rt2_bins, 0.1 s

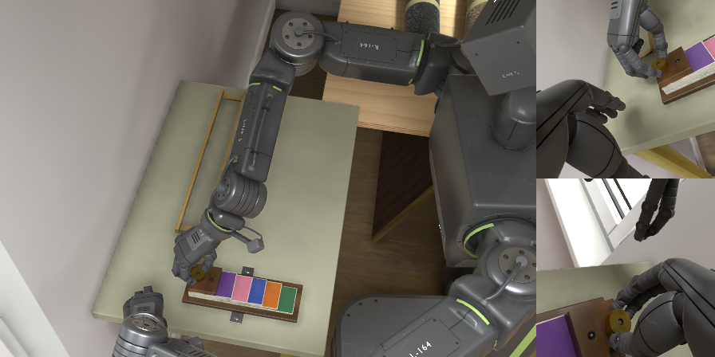R 546 77 55, 0 1 -100, 89 46 0, 16, tips 8 24 104, 21 51 105, 6 53 105, -8 36 47, -18 35 42. L 598 197 88, 1 -7 -100, -20 98 -7, 81, tips 13 10 103, 18 -89 104, 3 -90 105, -11 -90 102, -24 -88 86. Base. Camera 414 655 1117, 1 -60 -80, -100 -3 1

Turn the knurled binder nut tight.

0 128 128 128 128 128 120 253 129 128 128 128 127 127 128 128 128 128 128 128 128 128 128 128 128 128 128 128 128 0 128 128 128 128 128 128 128 128 128 128 128 128 128 128 128 128 128 128
